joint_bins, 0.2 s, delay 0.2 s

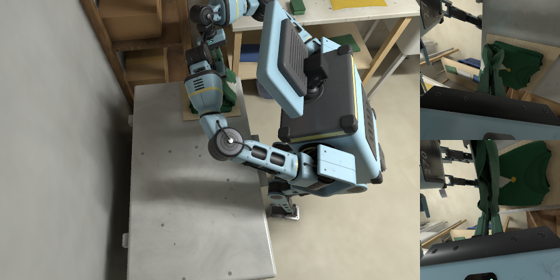R joints 148 37 -92 82 -49 110 -50, 493 -197 1025, -36 16 -92, 91 26 -31, 7. L joints 142 5 -79 70 125 -99 -6, 471 -61 1037, -30 -25 -92, 93 14 -34, 7. Torso joints 287. Base. Camera 352 672 1940, 11 -46 -88, -98 -18 -3

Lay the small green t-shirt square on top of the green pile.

125 124 127 121 126 129 124 10 125 127 127 124 126 127 124 13 128 128 128 128
